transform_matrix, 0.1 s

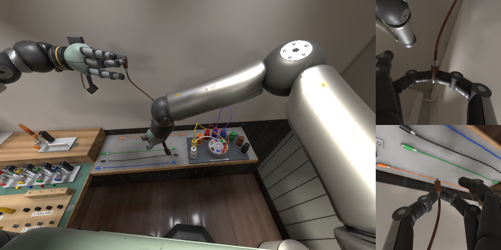R 504 190 1018, 40 32 -86, -64 77 -1, 2, tips 0 -10 145, 23 41 147, 0 10 147, -23 41 147. L 510 221 1372, 16 -98 -7, 96 17 -21, 5, tips 0 6 129, 23 -79 145, 0 -17 130, -23 -89 140. Base. Camera 136 11 1514, 69 5 -72, 8 -100 0
right matrix: -0.655 -0.641 0.400 0.504 -0.553 0.767 0.324 0.190 -0.515 -0.010 -0.857 1.018; gripper: 0.002; thumb: 0.000 -0.010 0.145; index: 0.023 0.041 0.147; middle: 0.000 0.010 0.147; ring: -0.023 0.041 0.147
left matrix: -0.215 0.964 0.159 0.510 0.036 0.170 -0.985 0.221 -0.976 -0.206 -0.071 1.372; gripper: 0.005; thumb: 0.000 0.006 0.129; index: 0.023 -0.079 0.145; middle: 0.000 -0.017 0.130; ring: -0.023 -0.089 0.140
base: 0.000 0.000 0.000

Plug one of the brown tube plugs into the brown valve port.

right matrix: -0.650 -0.655 0.386 0.498 -0.566 0.756 0.329 0.152 -0.508 -0.004 -0.861 1.055; gripper: 0.000; thumb: 0.000 -0.001 0.140; index: 0.023 0.042 0.147; middle: 0.000 -0.002 0.142
left matrix: -0.475 0.864 0.169 0.509 0.064 0.226 -0.972 0.214 -0.878 -0.451 -0.163 1.373; gripper: 0.000; thumb: 0.000 -0.011 0.116; index: 0.023 -0.080 0.145; middle: 0.000 0.010 0.112
